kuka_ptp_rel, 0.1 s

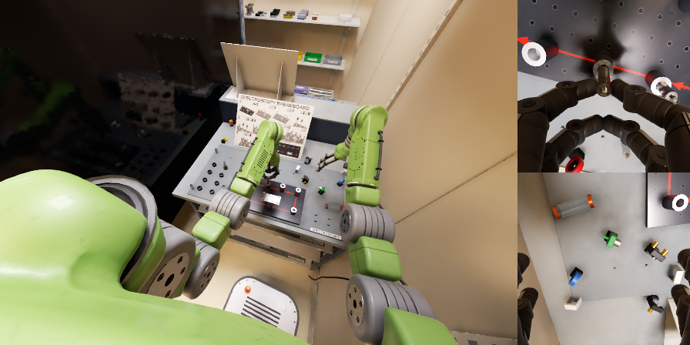R joints -10 35 34 48 110 159 30, 631 -101 202, 0 0 -100, 0 100 0, 126, tips 18 -74 147, 18 74 147, -18 74 147, -18 -74 147. L joints -2 9 54 45 129 136 60, 578 181 105, 0 -1 -100, -34 94 -1, 8, tips 18 12 146, 18 -12 146, -18 -6 144, -18 6 144. Torso joints 788. Base. Camera 104 29 766, 56 24 -80, 39 -92 0

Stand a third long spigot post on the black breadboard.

L: PTP_REL {A1 0.02, A2 0.02, A3 -0.44, A4 0.17, A5 0.32, A6 -0.45, A7 0.30}
L: GRIP(0.0)
